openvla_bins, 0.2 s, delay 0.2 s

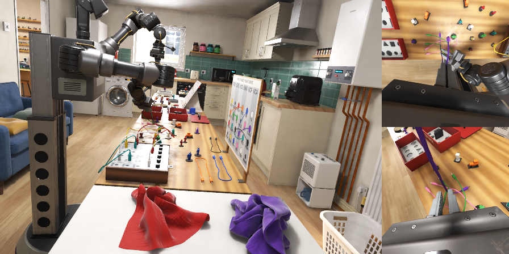R -259 -104 1594, 21 48 85, 93 17 -32, 14. L -201 -333 1530, -11 97 21, -17 19 -97, 2. Base. Camera 1215, 10 -97 -23

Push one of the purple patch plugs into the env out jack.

124 140 131 128 128 128 32 128 106 121 126 132 128 0 128 128 128
